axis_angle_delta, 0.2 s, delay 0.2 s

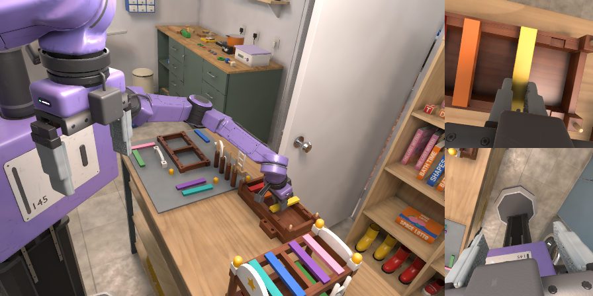R 348 -90 544, 0 0 -100, 0 -100 0, 94. L 543 491 89, 21 32 -93, 84 -54 0, 21. Base. Camera 624 -317 793, -32 78 -54, 90 43 10

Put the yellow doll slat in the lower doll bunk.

left position: 0.0 0.1 -1.4; gripper: 1.2
base: 0.0 0.0 0.0
